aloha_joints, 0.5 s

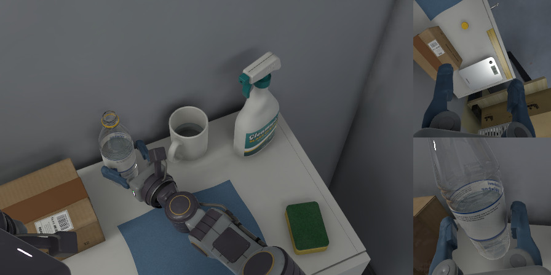R joints 79 33 55 63 -32 5 100, 626 -165 82, 86 49 -14, 50 -87 0, 72. L joints 165 -12 53 72 65 -85 49, 310 -12 386, 1 -3 -100, -86 51 -2, 72. Torso joints 434. Base. Camera 5 -180 1086, 53 -13 -84, -24 -97 0
[2.883, -0.214, 0.932, 1.254, 1.126, -1.492, 0.854, 1.00, 1.380, 0.569, 0.954, 1.091, -0.563, 0.088, 1.746, 1.00, 0.434, 0.000, 0.000, 0.000]

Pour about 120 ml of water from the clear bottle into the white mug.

[2.884, -0.216, 0.930, 1.253, 1.125, -1.493, 0.853, 1.00, 1.563, 0.900, 0.841, 1.594, -0.598, 0.164, 1.575, 1.00, 0.434, 0.000, 0.000, 0.000]
